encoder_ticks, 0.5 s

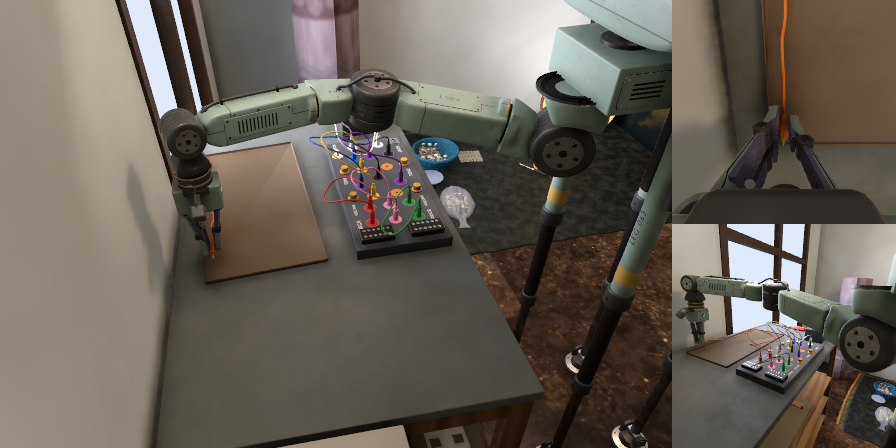R joints 27 100 -97 46 102 -93 106, 910 -44 55, 0 0 -100, -100 -5 0, 10. Torso joints 577. Base. Camera 761 781 728, -10 -77 -63, -98 17 -5
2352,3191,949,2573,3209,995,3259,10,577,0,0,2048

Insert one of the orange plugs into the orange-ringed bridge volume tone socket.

2376,3206,963,2610,3211,982,3229,8,578,0,0,2048
